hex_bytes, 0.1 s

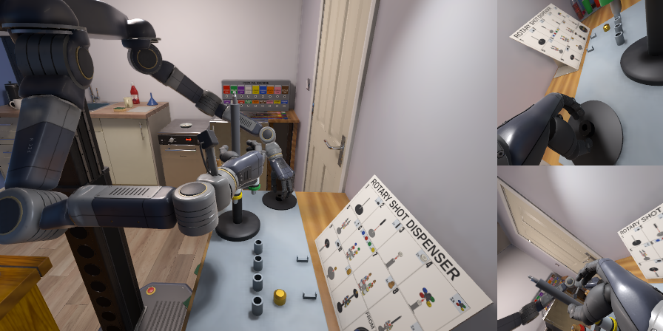R -26 209 560, -25 -2 97, 97 1 25, 44, tips 15 17 124, 24 77 126, 6 76 125, -10 40 66, -21 39 59. L 126 518 868, 0 100 0, -53 0 85, 44, tips 15 -17 124, 24 -77 126, 6 -76 125, -10 -40 66, -21 -39 59. Base. Camera 565, 0 42 91, 100 0 0

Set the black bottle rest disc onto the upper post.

80080080080080080089880080080080080080080080080080080080080080080080980983780080080088D800800800800800800800800800800800800800800800800800800
